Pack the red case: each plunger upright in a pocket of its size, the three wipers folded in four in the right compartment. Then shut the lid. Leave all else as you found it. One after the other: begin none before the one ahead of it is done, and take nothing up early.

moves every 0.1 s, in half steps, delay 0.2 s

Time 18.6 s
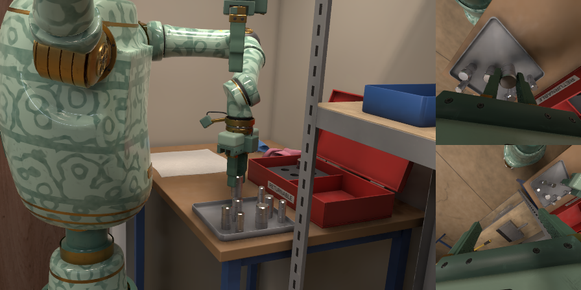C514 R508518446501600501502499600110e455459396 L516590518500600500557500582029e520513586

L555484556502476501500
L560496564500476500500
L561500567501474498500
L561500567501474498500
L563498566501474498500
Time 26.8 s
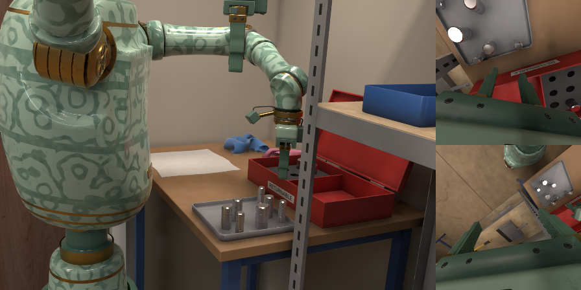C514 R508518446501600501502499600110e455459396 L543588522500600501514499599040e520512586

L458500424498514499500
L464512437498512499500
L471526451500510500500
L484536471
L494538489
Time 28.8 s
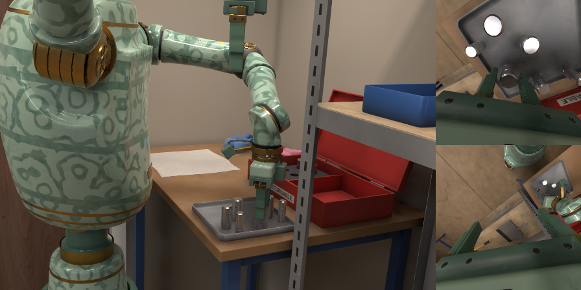C514 R508518446501600501502499600110e455459396 L530603498500600501528499596040e520524564

hold
L498498499500500500460
hold
hold
L500500500
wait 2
L500480500
L500458500
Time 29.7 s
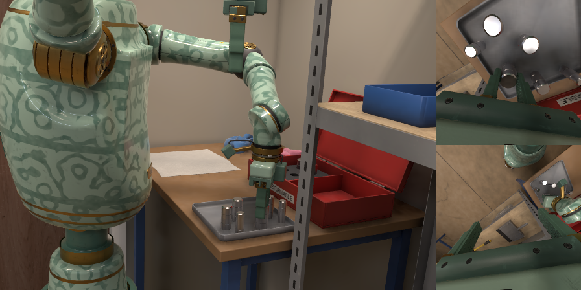C514 R508518446501600501502499600110e455459396 L530603498500600501528499596029e520524564

L500432500
L499414502
L508418512500498500500
L518434525500496500500
L533462546500490500500
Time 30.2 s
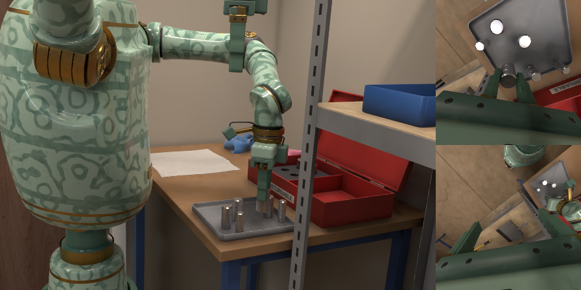C514 R508518446501600501502499600110e455460396 L530590498500600501529499596029e521515566

L544486564499486502500
L551496574499484502500
L551498576500484500500
L551500576501484498500
L551500574501484498500
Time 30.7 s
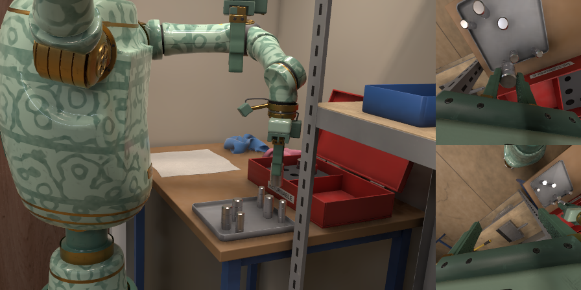C514 R508518446501600501502499600110e455460396 L540581511500600500519500598029e521509578

L553498575500484500500e491508546
L551498576500484500500
L551498576500484500500
L551498574501484498500
L551498574501484498500
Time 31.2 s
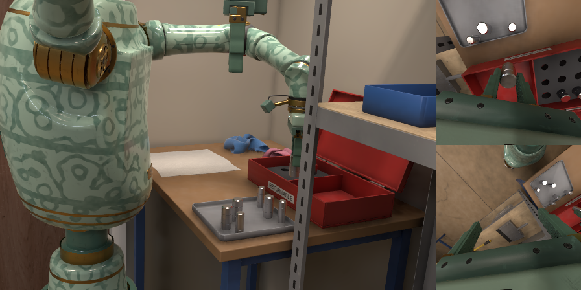C514 R508518446501600501502499600110e455460396 L554582532500600500504500600029e518510592

L552498576500484500500
L552498576500484500500
L551498576501484498500
L551500574501484498500
L547504568500486500500
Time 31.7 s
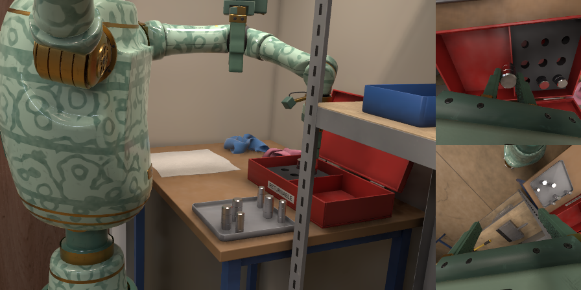C514 R508518446501600501502499600110e455460396 L568582552500600499489501599029e516511599

L535524552502490501500
L521546533503494499500
L509552515501496498500
L501544503
L499524497
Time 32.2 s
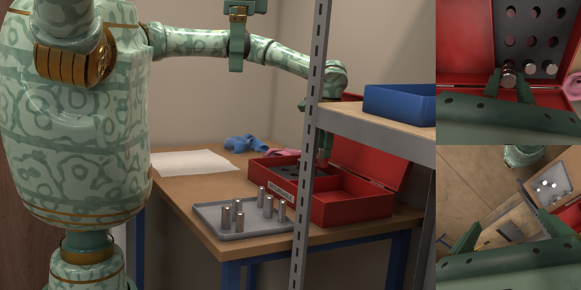C514 R508518446501600501502499600110e455460396 L579588568500600500478500598029e516516598

hold
hold
hold
L497498501
L497500501
hold
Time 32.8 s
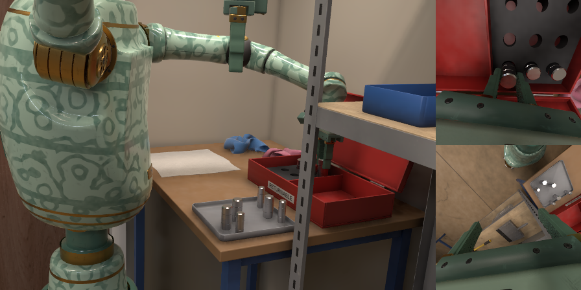C514 R508518446501600501502499600110e455460396 L580594568500600499477501597029e516520597

hold
hold
L500498500
L500500500
L498504499
L498506499
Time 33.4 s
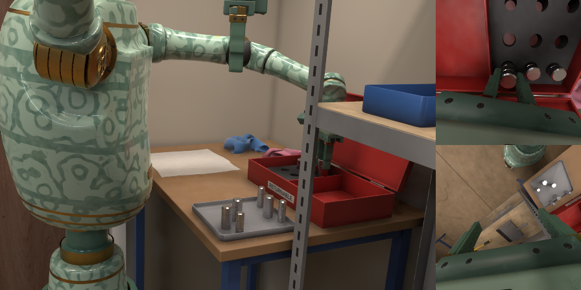C514 R508518446501600501502499600110e455460396 L580595568500600499477501597029e516520597

L500508500
L500508500
L500508500
L500508500
L498508499
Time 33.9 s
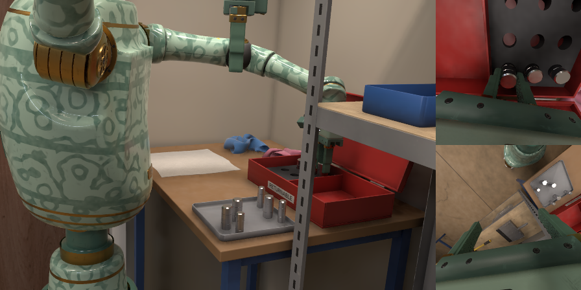C514 R508518446501600501502499600110e455460396 L580597568500600499477501597029e516521597

L498510499
L500510500
L500508500
L498506499
L498504499
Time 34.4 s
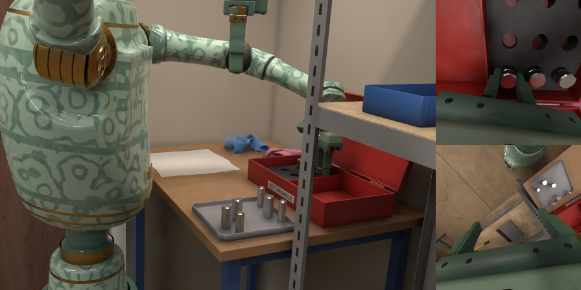C514 R508518446501600501502499600110e455460396 L580601568500600499477501597029e517524596

L498502499
hold
hold
L500502500500500500511
hold
hold
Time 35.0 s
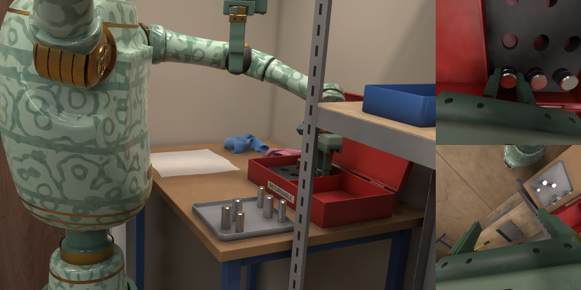C514 R508518446501600501502499600110e455460396 L580602568500600500477500597031e517524595

hold
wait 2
L498478499
L498456499
L496436498
L491428492500500500496
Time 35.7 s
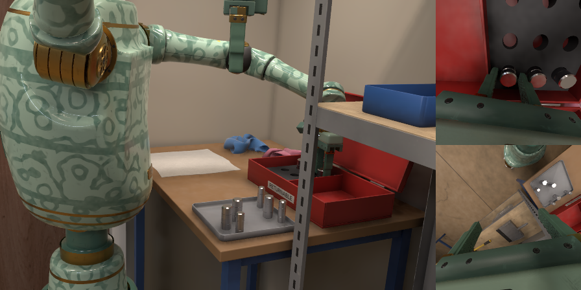C514 R508518446501600501502499600110e455460396 L580599568500600500477500597040e517524596

L470448472500502500500
L449476450500504500500
L435492438499504502500
L432498434499504502500
L432500434499504502500
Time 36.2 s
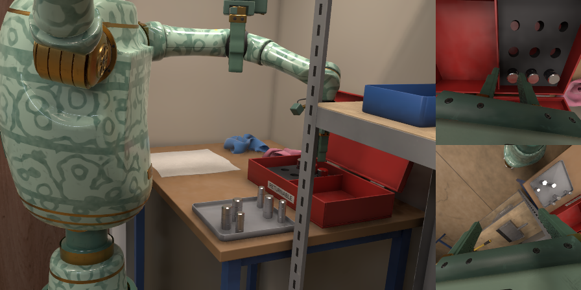C514 R508518446500600501502499600110e455460396 L572587560501600500479500598036e515514601

L430500434500504500500
L429500431500504500500
L431500432499506502500
L432498434
L432498434499504502500
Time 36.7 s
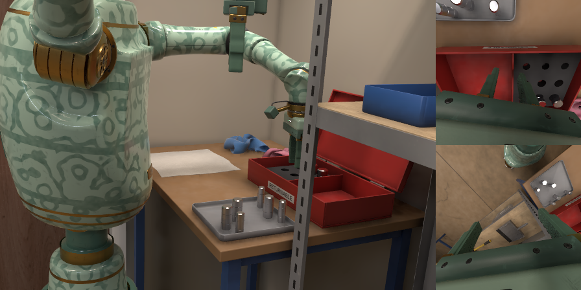C514 R508518446501600501502499600110e455460396 L553587543501600500483500599036e515512601

L432500434500504500500
L432500434500504500500
L432500434499504502500
L430498434499506502500e511512453
L432498434
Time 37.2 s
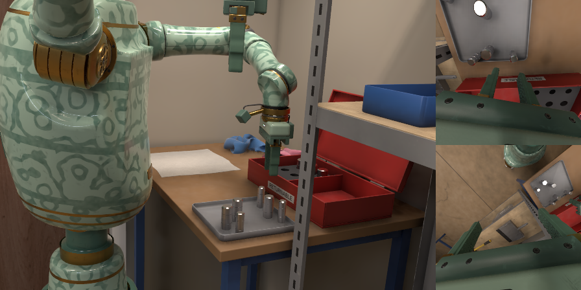C514 R508518446501600501502499600110e455460396 L535587525501600501487500599036e518512593

L434502435500504500500
L439514444500504500500
L453524456
L473536476497502501500
L491540492
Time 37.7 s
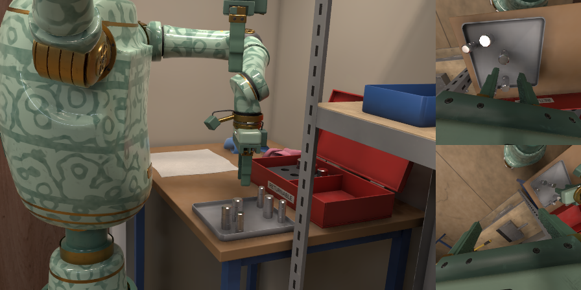C514 R508518446501600501502499600110e455459396 L518589508500600501490499600036e521515578

L498524499
L500508500
hold
hold
L500506500
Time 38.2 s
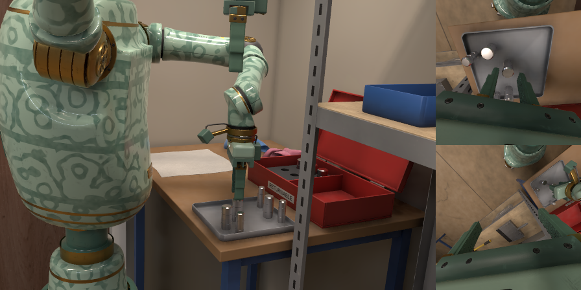C514 R508518446501600501502499600110e455459396 L516595506500600500491500600036e521520575

L500516500
L500526500
L500530500
L500526500
L500520500
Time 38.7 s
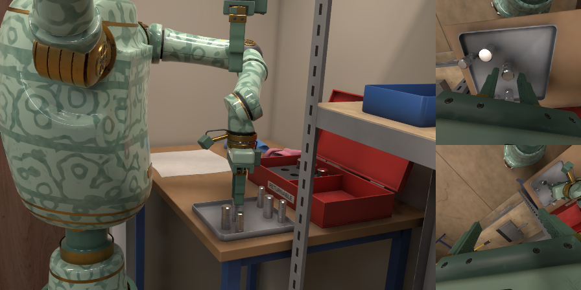C514 R508518446501600501502499600110e455459396 L517600506500600500491500600036e521522574

hold
hold
hold
L499500502500500500464
hold
hold
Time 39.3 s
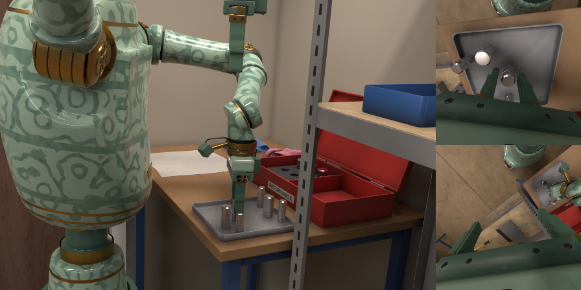C514 R508518446501600501502499600110e455459396 L517603506500600500491500600036e520525574

hold
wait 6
L499482502
L500462500
L500436500
L499420502
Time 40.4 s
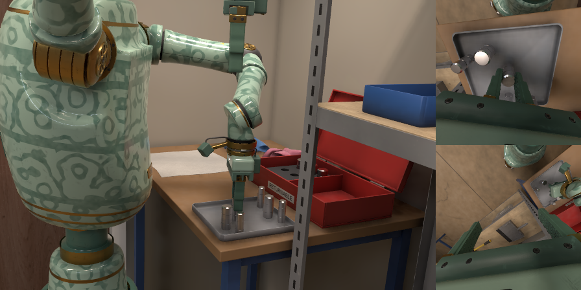C514 R508518446501600501502499600110e455459396 L517602506500600500491500600023e521524574

L503420508e500456515
L509432519
L520458541
L531482561
L536496574502498501500
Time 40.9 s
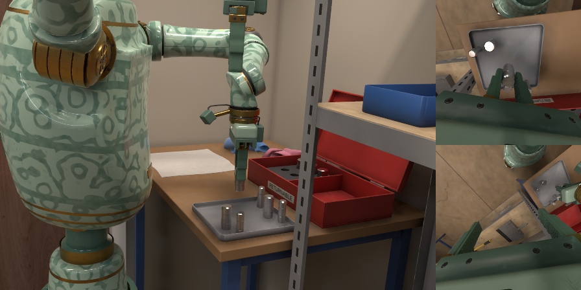C514 R508518446501600501502499600110e455459396 L518584508500600500491500600023e521513578

L538500579
L538500579500498500500
L538498579501498498500
L537498577
L536500578502498501500
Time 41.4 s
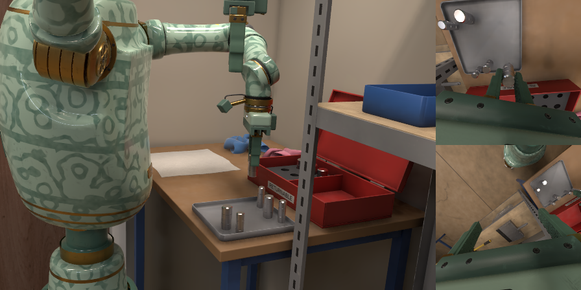C514 R508518446501600501502499600110e455459396 L527582527500600500490500600023e517510596

L539500577
L538500579500498500500
L538498579
L536498578501498498500
L539498577503498499500
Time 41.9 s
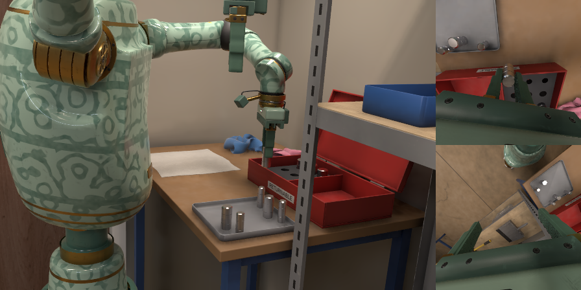C514 R508518446501600501502499600110e455459396 L538582548500600500489500599023e509508612

L539498577
L537500577502498501500
L535500576
L537500577501498498500
L533506570
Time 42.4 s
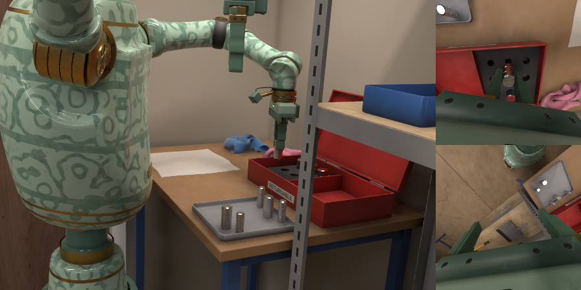C514 R508518446501600501502499600110e455459396 L548582570500600500487500599023e502508621

L524528551500498500500
L514548530
L505552513
L501542503
L498522499
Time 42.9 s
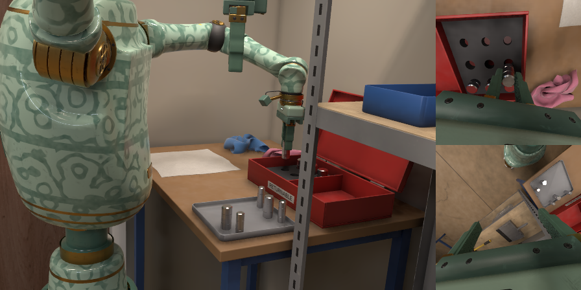C514 R508518446501600501502499600110e455459396 L556588586499600500486500599023e500511624

hold
L498498499
hold
hold
L501500498
hold
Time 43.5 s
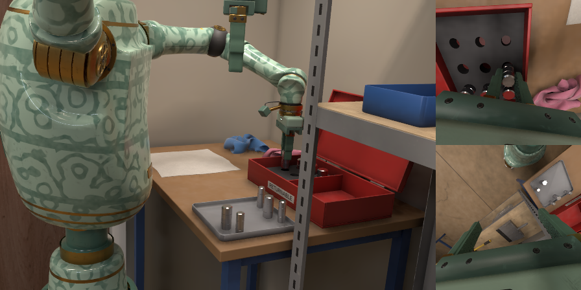C514 R508518446501600501502499600110e455459396 L556594586500600500486500599023e500514624

hold
L499498497
hold
hold
hold
L500500500
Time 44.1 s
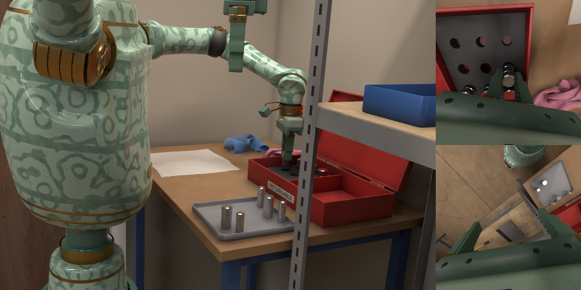C514 R508518446501600501502499600110e455459396 L556595585500600500486500599023e500514623

L500502500
L498506499
L497508501
L497510501
L500510500
L500510500
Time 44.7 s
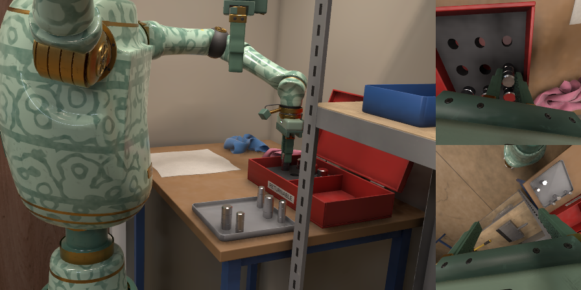C514 R508518446501600501502499600110e455459396 L556596586500600500486500599023e501515623

L498510499
L498510499
L500508500
L500508500
L497510501
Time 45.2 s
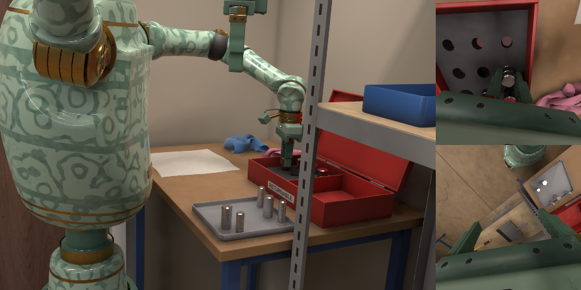C514 R508518446501600501502499600110e455459396 L556600586500600500486500599023e501517623

L497508501
L500504500
L500500500
hold
hold
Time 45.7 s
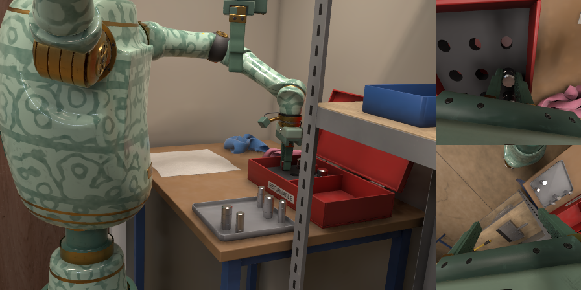C514 R508518446501600501502499600110e455459396 L556602586500600500486500599023e501518622

L498500499500502500511
hold
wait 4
L500478500
L500456500
L497436497
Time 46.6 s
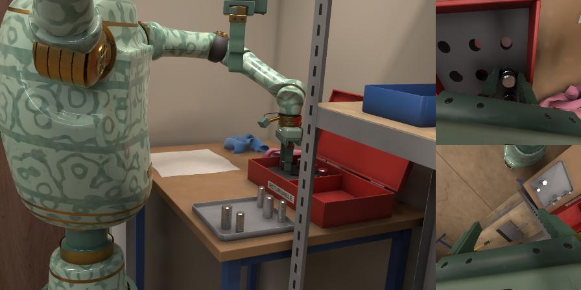C514 R508518446501600501502499600110e455459396 L556602586500600500486500599034e501518622

L491428485
L480448459500506500500
L467478434500512500500
L459494417502514501500
L456498414499514502500
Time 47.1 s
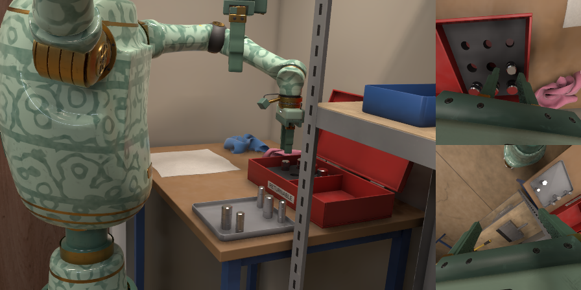C514 R508518446501600501502499600110e455459396 L554588582501600500488500599034e500511624

L456498414499514502500
L456500414500514500500
L455500411500514500500
L455498411497514501500
L456498414497514501500
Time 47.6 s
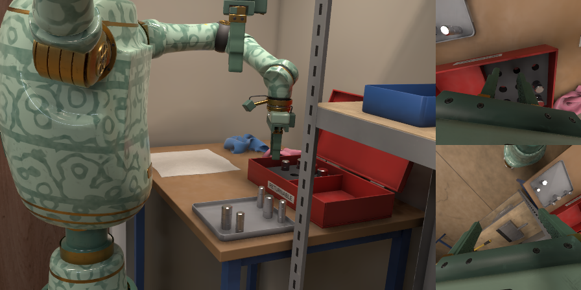C514 R508518446501600501502499600110e455459396 L543587559500600501501499600034e506510616

L456500414500514500500
L456500414500514500500
L456500414497514501500
L454498413497514501500
L454498413500514500500
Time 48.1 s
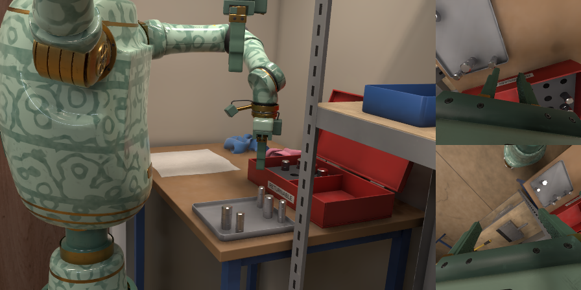C514 R508518446501600501502499600110e455459396 L531587535500600501514499599034e515511601

L456498414500514500500
L456500414498514499500
L454500413497514501500
L456500419497514501500
L461510427500512500500e502520429
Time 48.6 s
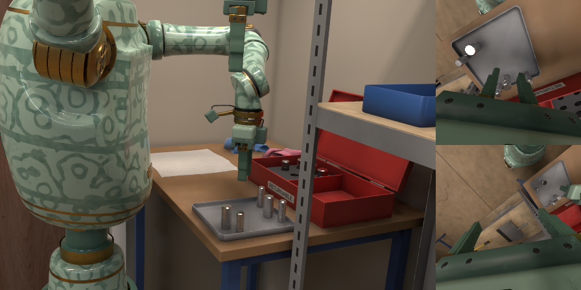C514 R508518446501600501502499600110e455459396 L519587512500600501527499596034e521512580

L469526439500510500500
L481538464
L494538489498502499500
L499524502
L499508502
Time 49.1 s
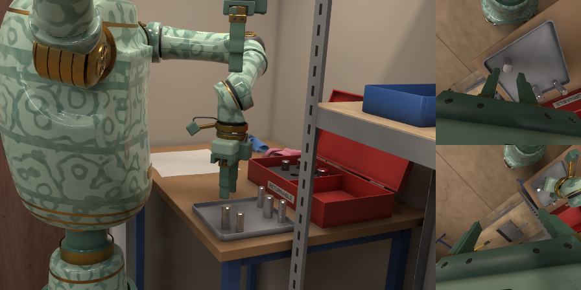C514 R508518446501600501502499600110e455459396 L510592494500600501537499593034e521518562

hold
hold
L500506500
L500514500
L499524502
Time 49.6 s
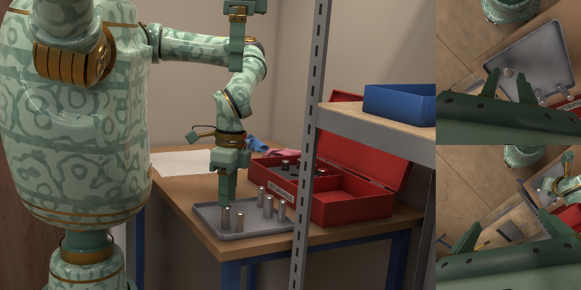C514 R508518446501600501502499600110e455460396 L510596494500600500537500593034e521520562

L499530502
L500526500
L500518500
L500510500
hold
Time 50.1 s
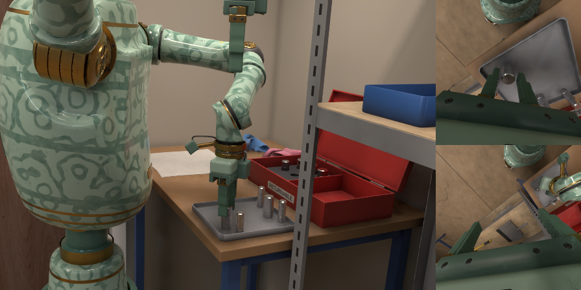C514 R508518446501600501502499600110e455460396 L510602494500600500537500593034e520524561

hold
hold
L499498502500500500466
hold
hold
hold
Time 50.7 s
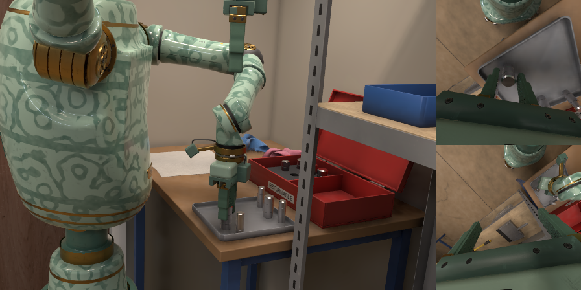C514 R508518446501600501502499600110e455460396 L510603494500600500537500593030e520524561

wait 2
L500480500
L500458500
L500434500
L499418502
L506420511500498500500
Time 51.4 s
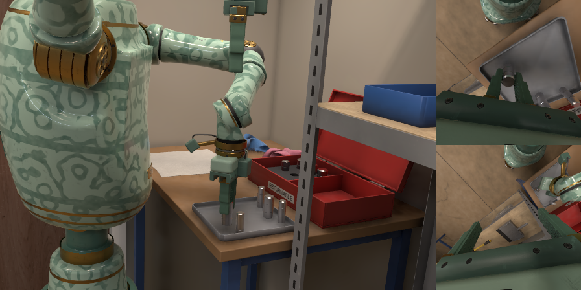C514 R508518446501600501502499600110e455460396 L510599494500600500537500593023e520521562

L514436523500496500500
L529462545500492500500e502480553
L542486565502488501500
L547496574500486500500
L549498575500486500500
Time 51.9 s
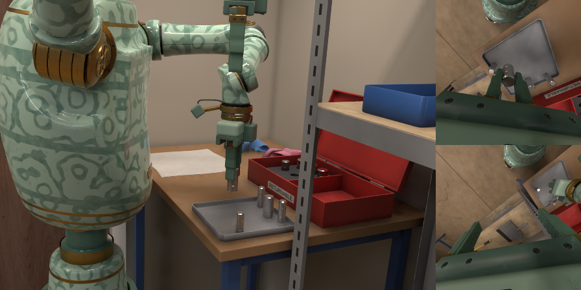C514 R508518446501600501502499600110e455460396 L514582500500600500534500594023e521510569

L549500575502486501500
L546500576503484499500
L548500577501484498500
L548500577500486500500
L548498577500486500500
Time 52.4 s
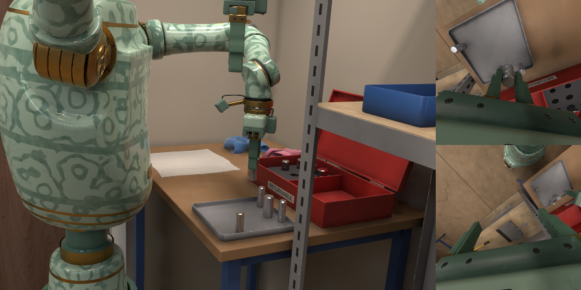C514 R508518446501600501502499600110e455460396 L527582520500600500521500598023e519509589

L548498577500486500500
L549500575503486499500
L548500577503486499500
L548498577500486500500
L548498577500484500500
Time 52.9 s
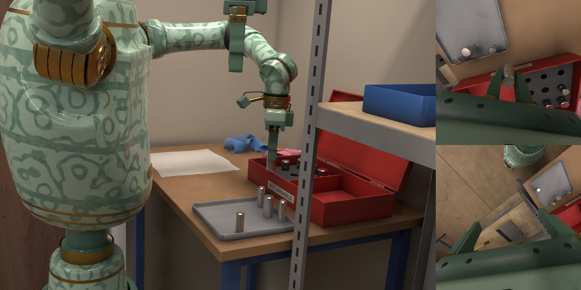C514 R508518446501600501502499600110e455460396 L540582541500600500507500600023e513508605

L548500577503484499500
L549500575503486499500
L547500574500486500500
L542504570500488500500
L532526553501490498500
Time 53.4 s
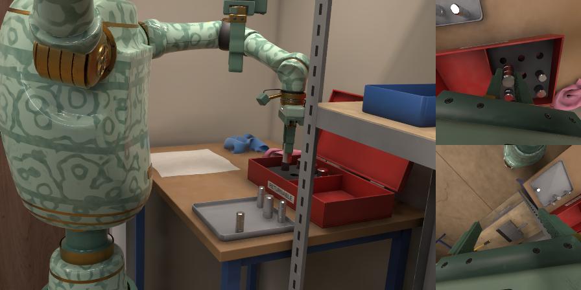C514 R508518446501600501502499600110e455460396 L553582562500600500493500600023e508508614

L519548532501494498500
L507552514
L501544503
L498524499
L498506499
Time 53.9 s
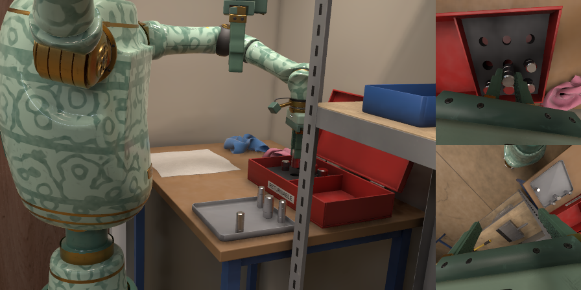C514 R508518446501600501502499600110e455460396 L561591574500600500486500599023e507514616

hold
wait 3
L500500500
L500504500
L498506499
L498508499
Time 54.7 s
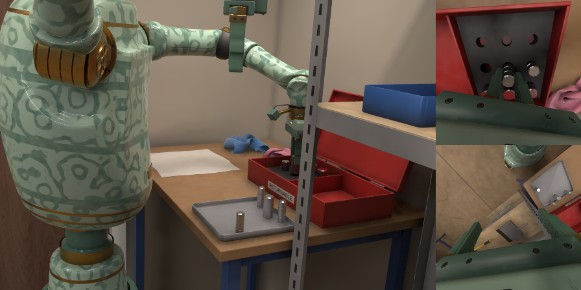C514 R508518446501600501502499600110e455460396 L561594574500600500486500599023e507515615

L498510499
L500510500
L500508500
L500508500
L498510499
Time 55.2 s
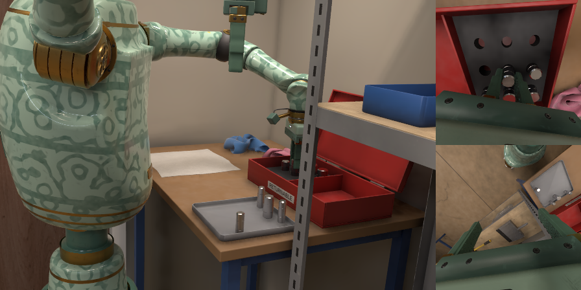C514 R508518446501600501502499600110e455460396 L561597574500600500486500599023e507517615

L498510499
L500508500
L500508500
L498508499
L497506501
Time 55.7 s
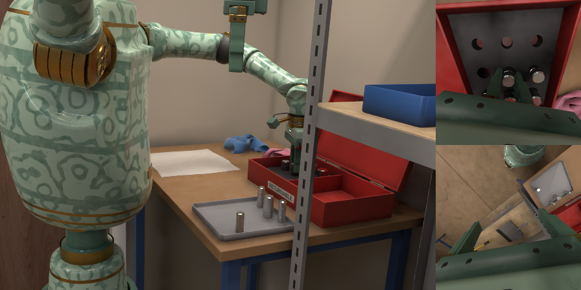C514 R508518446501600501502499600110e455460396 L561600574500600500486500599023e508519614

L497504501
L500502500
hold
hold
L500502500500500500511
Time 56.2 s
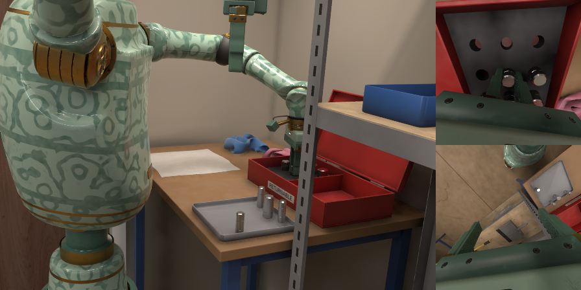C514 R508518446501600501502499600110e455460396 L561602574500600500486500599023e508520614

hold
hold
hold
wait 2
L497480501
L498458499
